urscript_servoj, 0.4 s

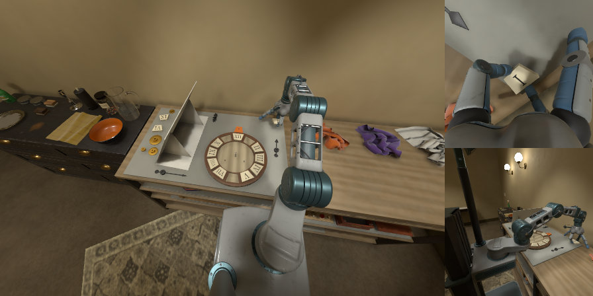R joints 17 -17 61 51 4 67 -3, 764 -79 863, 2 -2 -100, 100 -3 2, 44, tips 0 -31 157, 114 0 147, 0 32 156, -113 0 146. Torso joints 591. Base. Head 10 55. Camera 31 150 1560, 56 11 -82, 17 -99 -2
servoj([0.3021, -0.2979, 1.0567, 0.8843, 0.0778, 1.1647, -0.0440])
rq_move(184)
set_thumb([0.000, -0.031, 0.157])
set_index([0.114, 0.000, 0.147])
set_middle([0.000, 0.032, 0.156])
set_ring([-0.113, 0.000, 0.146])
set_torso([0.591])
set_base([0.000, 0.000, 0.0000])
set_head([0.1665, 0.9601])

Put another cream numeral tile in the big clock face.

servoj([0.4983, -0.5746, 0.7005, 1.4963, 0.0427, 0.8870, 0.1151])
rq_move(207)
set_thumb([0.000, -0.028, 0.156])
set_index([0.105, 0.000, 0.152])
set_middle([0.000, 0.026, 0.155])
set_ring([-0.102, 0.000, 0.153])
set_base([0.000, 0.000, -0.0003])
